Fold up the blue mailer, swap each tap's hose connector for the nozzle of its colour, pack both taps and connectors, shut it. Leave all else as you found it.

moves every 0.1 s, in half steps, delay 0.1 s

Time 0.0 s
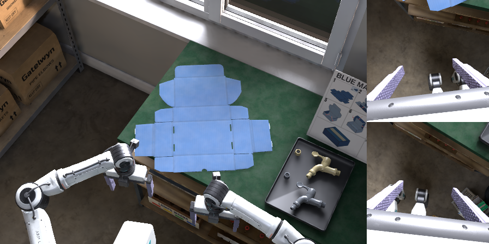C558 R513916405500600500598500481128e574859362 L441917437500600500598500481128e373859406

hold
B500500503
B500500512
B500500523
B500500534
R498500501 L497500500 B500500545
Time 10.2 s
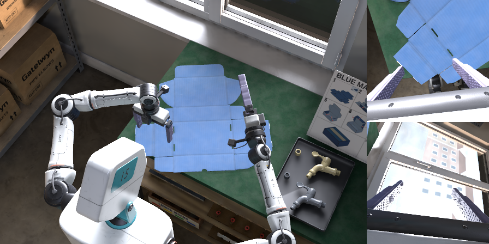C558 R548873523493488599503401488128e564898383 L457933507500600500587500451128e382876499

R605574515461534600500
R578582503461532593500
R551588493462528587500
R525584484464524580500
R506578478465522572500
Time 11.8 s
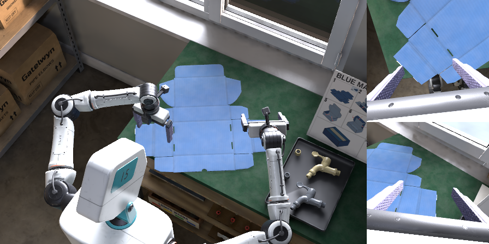C558 R559914513497564576600500504128e562897391 L457933507500600500587500451128e383876499

R500500500
R500506510500500500474 L497500512504494499474
R500516527 L489500533510482497500
R501526539500500500460 L483500544516474495460
R500528542500500500460 L482500547518472494460
R501530539500500500460 L486500545518472494460
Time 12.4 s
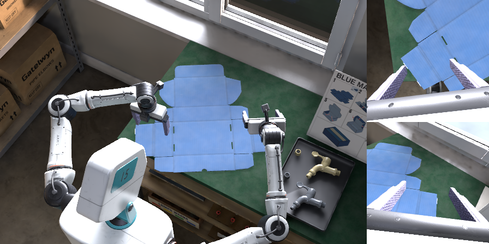C558 R559919520497565576600500504092e559899398 L454933515502599511594502466092e378876498

R500532537502500499460 L487500544518472497460
R499534536502500499460 L489498543518472497460
R500534534500502500473 L490498541519472496460
R499536533500502500467 L491500539518472494460e496490498
R501536532 L493500537518472494460
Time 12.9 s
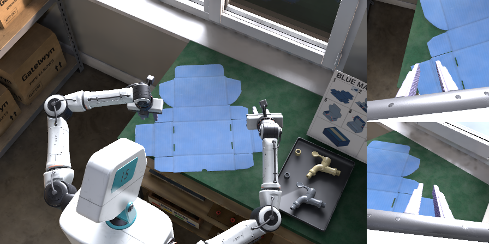C558 R559927530497565576600500504016e555901405 L451933526501596527600502491032e376875498

R501538532 L494506536515478497478
R499540530 L496520532
R500542527 L498536528
R499544526 L499548526
R500534520 L498542518
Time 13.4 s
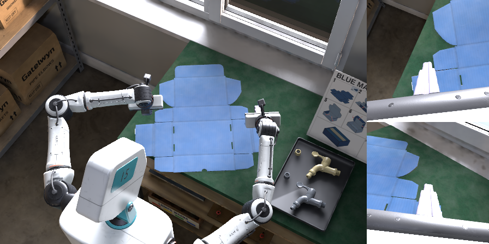C558 R559940538497564577600500504000e547906414 L450940536499594534600500504000e377878499

R500518507 L500522507
L501504502
hold
hold
R500502500 L499502498
R499506498 L498506497
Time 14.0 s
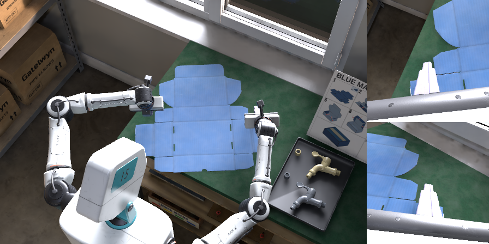C558 R559942539497564577600500503000e546907414 L450943537499594534600500503000e376879499

R498508497 L498510497
R498510497 L498510497
R498510497 L498510497
R496510495 L496510498
R496510495 L499510498
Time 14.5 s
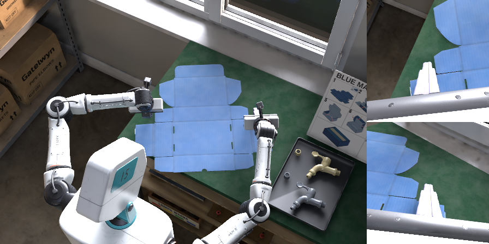C558 R558944539497564577600500503000e547908413 L449946536499594534600500503000e376880499

R498510497 L499510498
R499510498 L499510498
R499510498 L499510498
R500510500 L499512498
R500512500 L500512500
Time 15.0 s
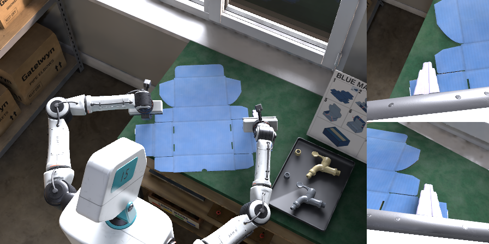C558 R558947538497564577600500503000e547910412 L449949535499594534600500503000e375882499

R500512500 L500510500
R500512500 L500510500
R500510500 L500510500
R500502500 L500502500
hold
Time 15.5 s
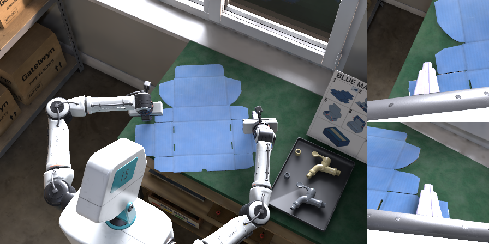C558 R558949538497564577600500503000e547911412 L448950535499594535600500503000e375882499

hold
hold
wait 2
R499502488 L498502484
R500502476 L501504470
R502502462496504501500 L502504472498504501500
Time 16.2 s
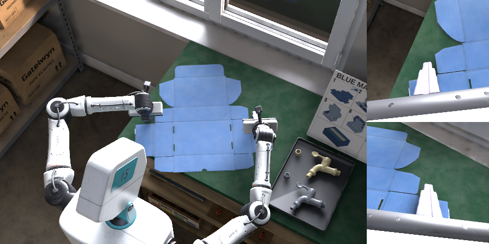C558 R558949537497564577600500503000e548911411 L448950534499594534600500503000e375882499

R502504452490510500500 L502504482498510501500
R501504433486516501500 L502504489500516500500
R498504415482520503500 L501504492498520501500
R495506407480522502500 L503504493498524501500
R492506410480522502500 L503504493498524501500
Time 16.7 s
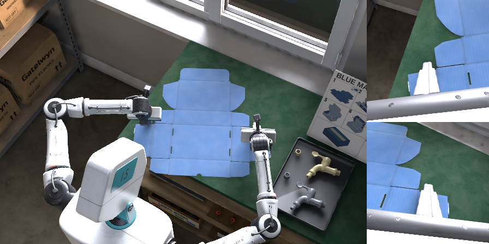C558 R558949519507571570599500489000e558910396 L449950530503594534600500490000e372883499

R486508409481522504500e522482459 L503504493498524501500
R483508408479522505500e517486466 L503504493498524501500
R480506411479522505500e513488471 L503504493499524498500
R477504413480524507500 L503504493499524498500
R471504412481524508500 L503504493498524501500
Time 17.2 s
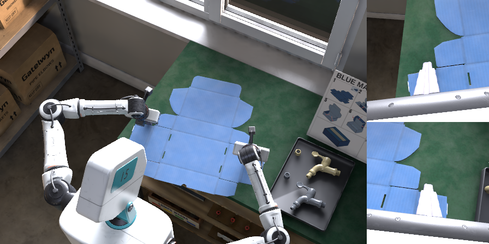C558 R554949496517582555595500470000e562907388 L450950529510594533596500470000e368883498

R469504416481522508500 L503504493498522501500
R471504429485518506500 L503504493498518501500
R475504444489514505500 L501504492498516501500
R480504458492510506500 L499504488498512501500
R482504468495506504500 L494504485
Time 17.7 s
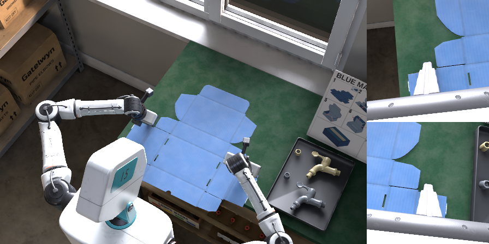C558 R547950476521589539588500452000e563906383 L450950528516594530588500453000e365884498

R485502476 L491504484498502501500
R488502484496500501500 L492504486
L495504489e496492498
R496502498 L496504495
hold
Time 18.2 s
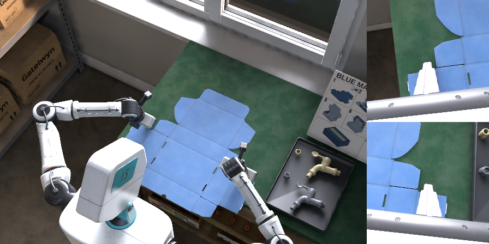C558 R544950470522590537586499450000e564906381 L449950525517594530587500450000e363884497

hold
R501468502e502480503 L492480503491502494513
R498440501498500501518 L486458508483506487525
R488454504495500504500 L484450509483506483500
R475488506489500508537 L485462503481506484534
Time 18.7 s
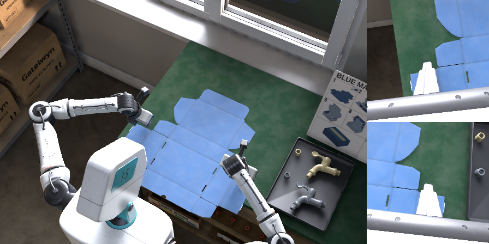C558 R544943470522591536586499450000e564903382 L447946526522595524586493449000e359883495

R457500512487500509500 L485476496478506484500
R438500517486500508523 L481484491476506480529
R425502522486500508500 L478488484475506479500
R414502525486500508518e465482575 L476488478475508479509
R408500527486500508500e463468571 L475488472475508479500
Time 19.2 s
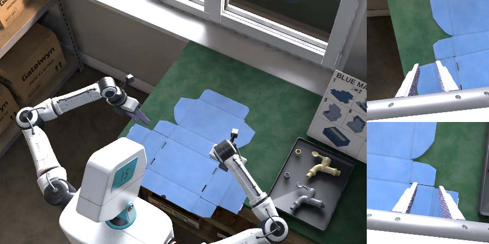C558 R527942474513596523586500450065e557900401 L442939523541591499578464448052e346887490

R406500526486500508518e455466572 L474490464473508480509
R407502525486498508500e452466567 L472490458473508480500
R412502524487498509518e452470560 L472490454472508478510
R422500522489500508500e450484554 L474490450474508477500
R434502518489500508518e452494542 L477492448475508479509
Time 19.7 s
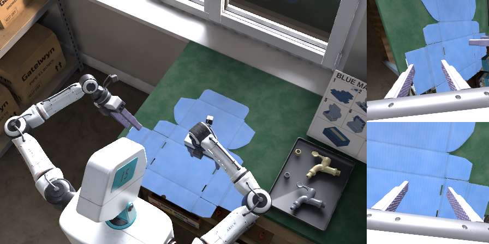C558 R504942481507599511587499450110e546892417 L435936513556579476565439454071e337891484

R452502512487500509500 L479492444473508480500
R467504506487500509500 L480492438473508480500
R484528502 L481496422475508479500
R496552501 L479504406476508480500
R501548502 L479512402476508480500
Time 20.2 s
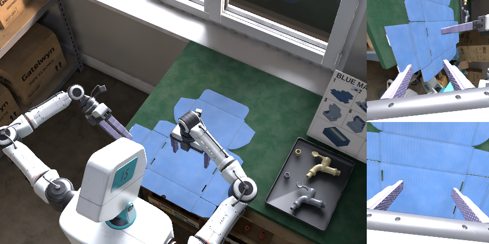C558 R492945483500600499587500450128e536893425 L429934496568557455547418468080e328894475

R500532500500500500500 L480522408477506482500
R502522499 L495544432483504487500
R502526499 L514560458493500493500
L533554464499496496500
L548540458500494497500
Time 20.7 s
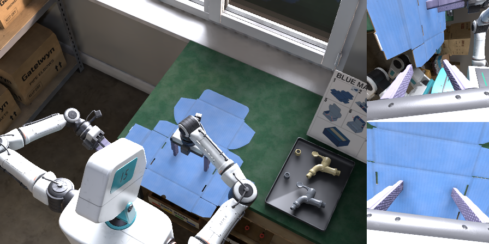C558 R492951484500600500587500450127e537896425 L428944474574538445534408481080e321895468

L564530452500494497500
L571524448500494497500
L569516455500494497500e520510528
L560502467500494497486
L545462480503494500500
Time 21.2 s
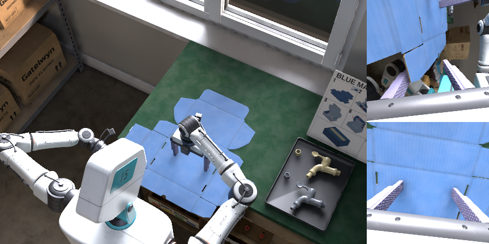C558 R492951484500600500587500450127e537896425 L445951460578536449531407482080e327899474

L533426491502498503460
L534422505505498506500
L538436515507496510460
L541456520509498513472
L539476531512500516475
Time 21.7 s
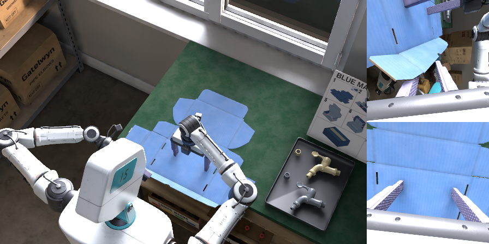C558 R492950483500600500587500451127e537896425 L453936460578543453537409479035e329896477

L536490540514498519500
Re498512501 L538500542515498521489e556472543
L537514547516498525500
L538524549517498527500
L532534541515500524500
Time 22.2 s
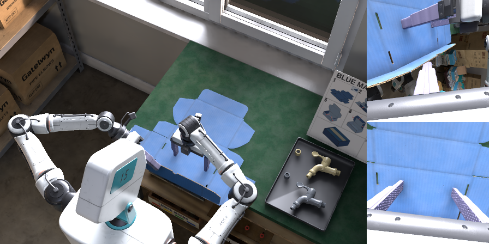C558 R492950484500600501587500451127e537897424 L464934470565565462557424467000e347888491

L525538528510500517500
L518534519506500508500
L514534512
L510536510
L507538507
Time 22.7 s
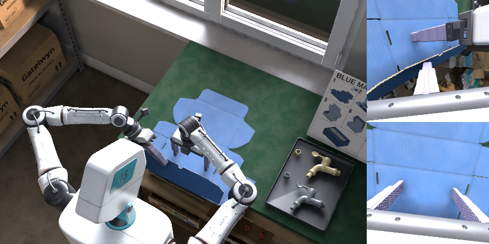C558 R492951484500600501587500451126e537897425 L468940476558574467564433462000e354887494

L506540505
L507542503
L506546501
L504546499
L503544498
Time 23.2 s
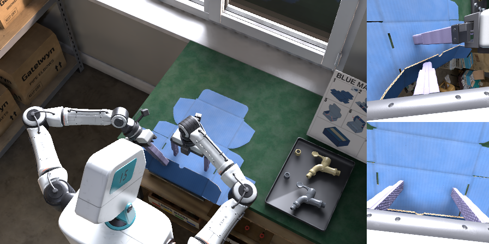C558 R492951484500600501587500451126e537897425 L469942477560573468563432462000e354888494

hold
hold
hold
hold
hold
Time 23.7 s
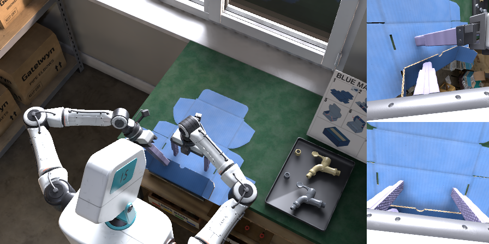C558 R492951484500600500587500451126e537897425 L469944478560573468563432462000e354889494

hold
hold
L499528491
L499530491
L499530491
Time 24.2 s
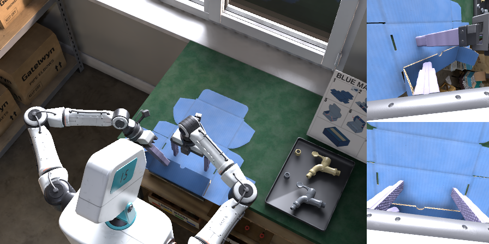C558 R492951484500600501587500451126e537896425 L469945478560573468563432462000e354889494

L499532491
hold
hold
hold
L497510485494500505500e506492501
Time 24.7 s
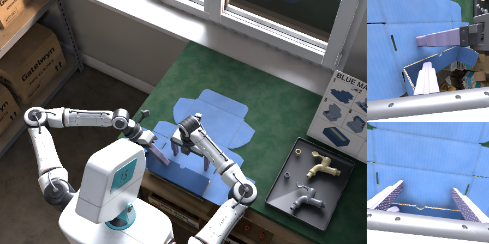C558 R492951484500600501587500451126e537896425 L469945478560573468563432462000e354889494

L494490482
L491476477494500502500
L487466475493498497500
L475460466494500492500
L466456463491500487520
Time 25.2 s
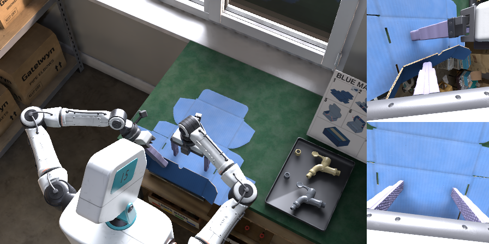C558 R492951484500600500587500451127e537897425 L467939473561572467563430465000e351887493

L466440483489500481500
R502524499498502501492 L473430507486502478540
R502518496 L478444528488502479500
R506508491498500501483 L483464544488502484540
R509494486e513490491 L486476559488500484540e485506489
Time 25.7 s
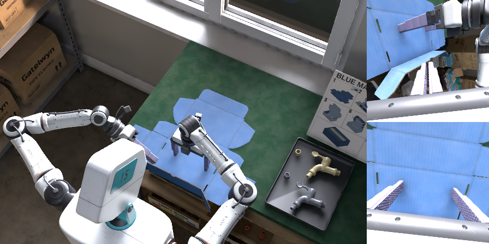C558 R492950483500600500587500451127e537897424 L459922473573555460548417473027e336890483

R512482482500500500477 L488482568490500483540
R507474483502498499500 L489486574492500481523
R502480482 L491492576490500483518
R491490477e511484492 L488496575491500484500
R476498470502500499500e512476489 L486500577492500486515
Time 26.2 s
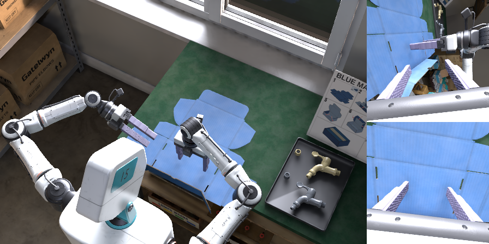C558 R494946479501600500588500452100e540894422 L456918490580540456535408481095e336893483

R461502464504500499500 L486504577492500486500
R455502461503500498500 L489508577492500486514e531532519
R459502468503500498500 L493510572492498486500e533542518
R465506476 L498516566493496487500e538546519
R476510488502500499500 L508524563497488490500e526544508
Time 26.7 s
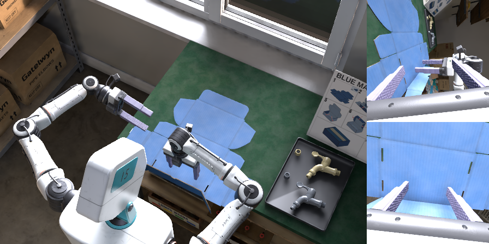C558 R485946470503600504588500452100e541891421 L452918511585524453521403488124e344900488

R486514495504500499500 L513534559501478492503e508540497
R493518497504498499500 L512538551501474492500e493538487
R496518498505500496500 L510536537500474493500e485532483
R496516498511500495500 L507532520500484497500e491526487
R496512498519500492500 L504526505502494499500e501522494
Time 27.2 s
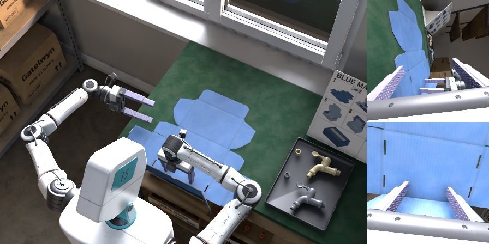C558 R481950468505600508588500452100e540892422 L455927526594516469514401492127e346911488

R500510500521500488500 L508520497
R500508500519500489500 L510516497
R500504500511500495500 L518508494
L526502491e511516502
R500504500500500500500 L538500487e518524502
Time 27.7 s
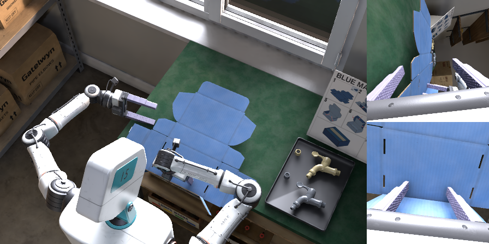C558 R480951468513596524588500452100e540891422 L458932526595516472514401492127e348916487

L547502486e524526502
L559500482e531526505
R500502500 L568502478e541534505
L578500478
L578500478
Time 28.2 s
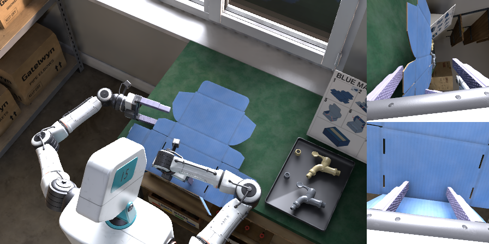C558 R480952468514596524588500452100e540891422 L472932521594516471514401492127e355923488

L548500485
hold
L500500500
hold
R501498502
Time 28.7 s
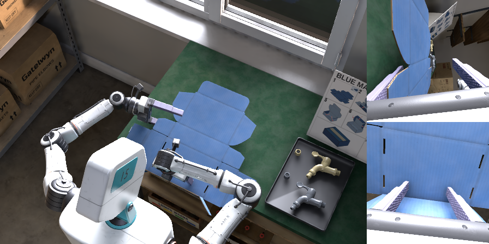C558 R480952468514596524588500452100e540891422 L483932518595516472514401492127e361925489

R505478506494500505500
R510460517490500507500
R517468547498500501500
R525488576508500494500
R526498584514500492500
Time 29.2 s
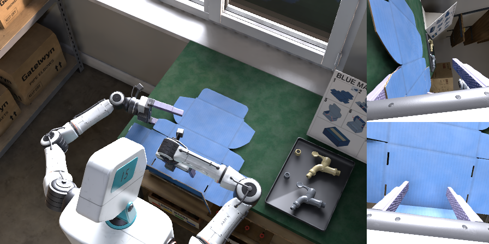C558 R483945475512597521588500452100e540889422 L483932518595516472514401492127e361925489

R525502576516500491500
R515516548511500495500
R507530520506500498500 L499500498500500500492
R502530506 L495502494506504501500
R501524502e503504498 L491504487512510499477
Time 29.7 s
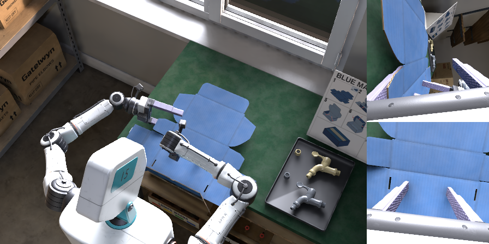C558 R487949489516594530588500452100e537890425 L482932518594516472514401491127e361925489

L488500484520514498500
L489494481526516496484
L489492481530516493500
R504524502 L490492483531516492491
L490494483531516492500
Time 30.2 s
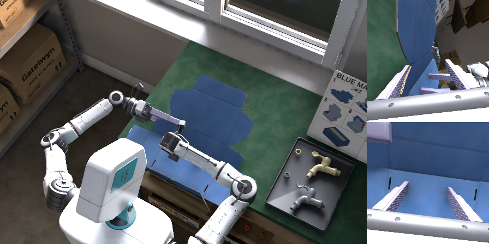C558 R487949489516594530588500453100e537890425 L480934514591520464508406467084e361925489

L491492484530516491491
L489494485529516492500e498490504
L491496487530516491491
L489498488530516491500
L492498489530514491490
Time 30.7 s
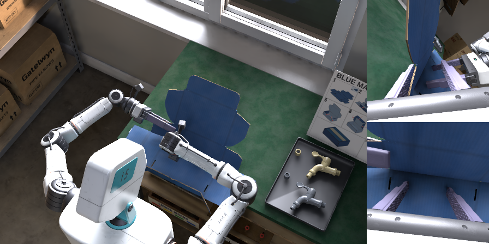C558 R487949489516594530588500453100e537890425 L477934510587524457493420441069e362925490

L492500489530514491500
L492500489530514491492
L493500490529514489500
L493500490529512489492
L494502492529512489500
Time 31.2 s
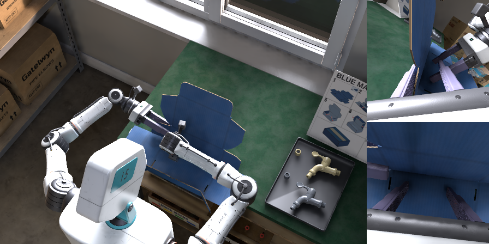C558 R487949489516594530588500453100e537890425 L475935507584529454477441422047e362926489

L494502492529512486492
L494502492529510486500
L496502491529510489492
L495504494529512489500e494496499
L495506494529512489492
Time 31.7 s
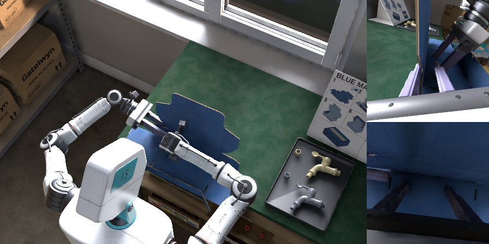C558 R487950489516594530588500453100e537890425 L473936505583532455464469412034e361927488

L496508495529510489500
L499508498528510487482
L505512504523510488500
L510514510519510492500
L507514507509506496500
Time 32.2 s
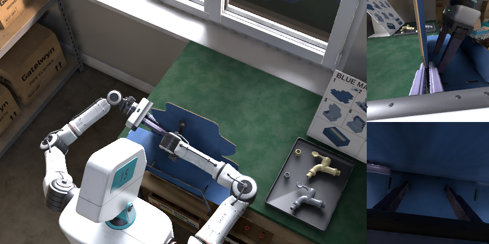C558 R487950489516594530588500453100e537890425 L474938506583534456454497411008e361928488

L504508502
hold
L502506499501500502492
hold
hold
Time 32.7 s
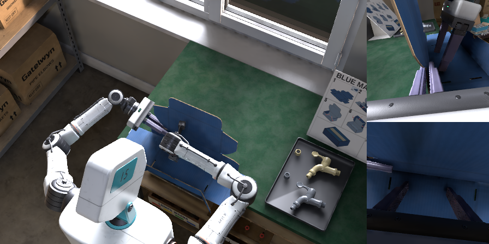C558 R487950489516594530588500453100e537890425 L474938507583534456452501412008e363928488

hold
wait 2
L501506502
hold
hold
R500472493500502500471
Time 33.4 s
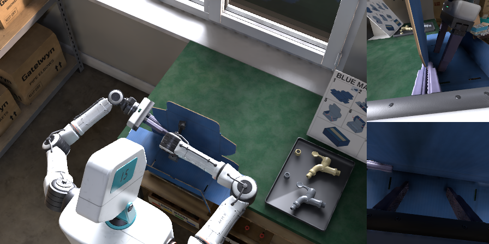C558 R487950489516594530588500452100e537890425 L474938506583534455452500412002e363928488

R497436485498502501460
R499438478503500508460
R509470471508500514460
R522488462508500519474
R533492454508498519469
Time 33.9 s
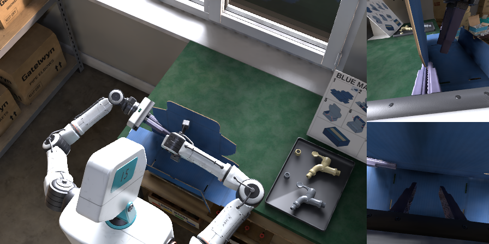C558 R488939483510594533587508452060e542887420 L474938506582534455452500412002e363928488

R547494449507498517500
R556494447507500517473
R561496448506500518500
R566498455506500518486e553516383
R567498464507500517500
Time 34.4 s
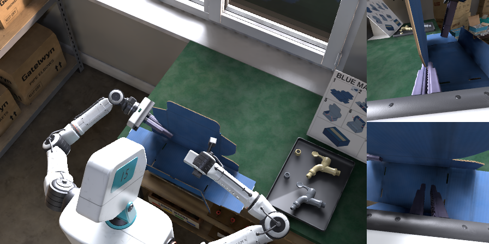C558 R505937468492591541584529454000e563893389 L474938506582534455452500412002e363928488

R571498471508498519500
R578500481510498525500
R585502488512500531500
R593504492515500534500
R595504495516498533500
